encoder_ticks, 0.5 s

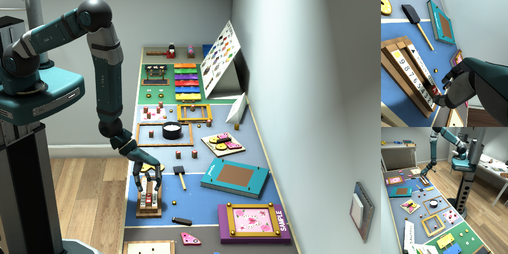R joints -11 52 130 -45 -37, 501 77 71, 26 -32 -91, 77 64 0, 21, tips 15 22 124, 15 72 126, 7 44 73. Torso joints 761. Base. Camera 1319 -933 1017, -48 73 -48, 83 55 1
1923,2640,3528,1535,1630,21,15,22,124,15,72,126,7,44,73,761,0,0,2048

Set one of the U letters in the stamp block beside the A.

1758,2591,3480,1619,1604,22,15,21,124,15,73,125,7,44,74,761,0,0,2048
